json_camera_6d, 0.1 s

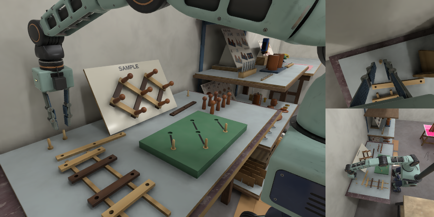R -346 43 640, -8 90 42, 66 -26 70, 29. Base. Camera 1073, 0 -93 -36
{"arm": {"position": [-0.346, 0.043, 0.640], "rotation": [-0.742, -0.337, 0.579, 0.665, -0.262, 0.700], "gripper": 0.029}, "base": [0.000, 0.000, 0.000]}

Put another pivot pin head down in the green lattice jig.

{"arm": {"position": [-0.347, 0.048, 0.643], "rotation": [-0.742, -0.341, 0.577, 0.665, -0.260, 0.701], "gripper": 0.029}, "base": [0.000, 0.000, 0.000]}
